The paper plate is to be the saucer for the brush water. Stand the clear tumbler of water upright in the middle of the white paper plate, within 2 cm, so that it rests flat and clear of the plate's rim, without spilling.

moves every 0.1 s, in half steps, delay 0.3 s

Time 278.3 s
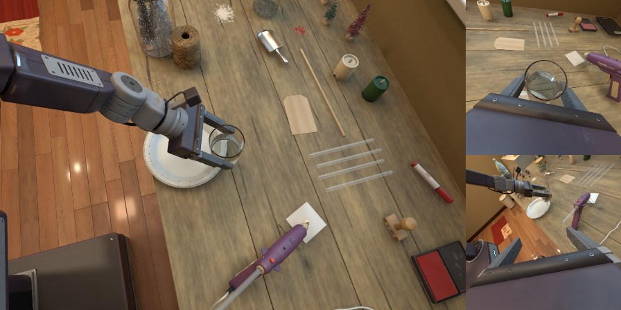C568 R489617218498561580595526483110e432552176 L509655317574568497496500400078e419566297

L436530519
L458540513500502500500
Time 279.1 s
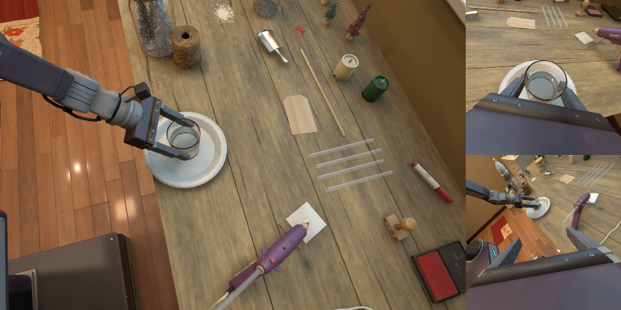C568 R489617218498561579595526483110e432552176 L487667325573568496495500400078e411565306

hold
hold
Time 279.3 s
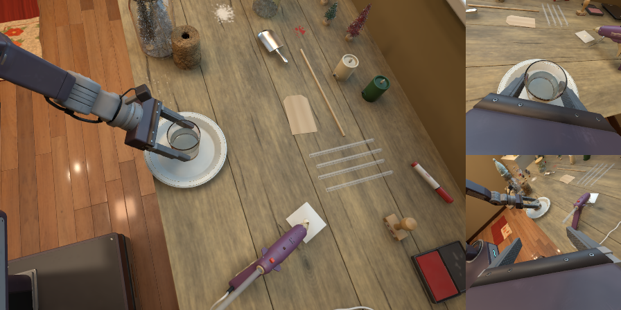C568 R489617218498561580595526483110e432552176 L487668325573568496495500400078e412566307

L498496500
hold
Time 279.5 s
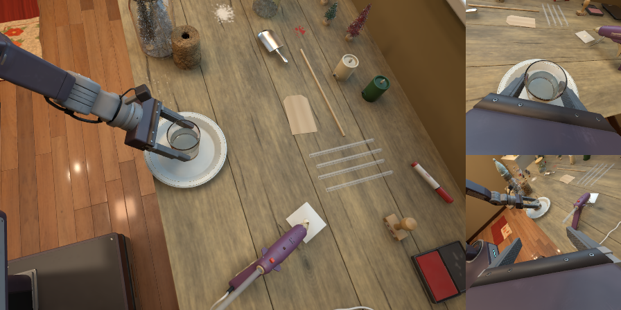C568 R489617218498561580595526483110e432552176 L487668325573568496495500400078e412567307

hold
hold
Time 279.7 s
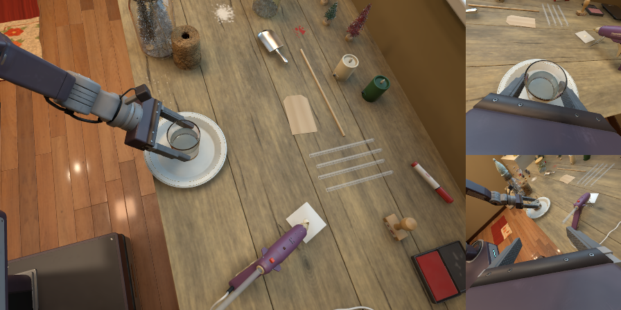C568 R489617218498561580595526483110e432552176 L487668325573568496495500400078e412567307

L500498500500500498520
hold
